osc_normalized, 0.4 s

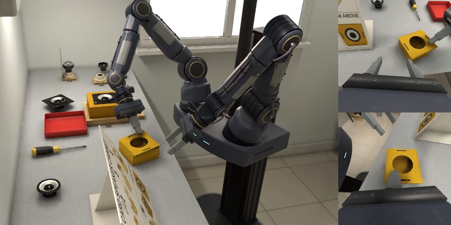R 417 -74 77, -2 74 -67, 100 2 0, 0. L 398 107 107, 59 -36 -73, -51 -86 1, 70. Base. Camera 1112 1029 854, -53 -70 -47, -81 58 5

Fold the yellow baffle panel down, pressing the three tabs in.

[-0.004, 0.000, -0.027, 0.000, 0.000, 0.000, 0.99, 0.036, 0.055, 0.100, -0.009, -0.032, -0.193, -0.27, 0.000, 0.000, 0.000]
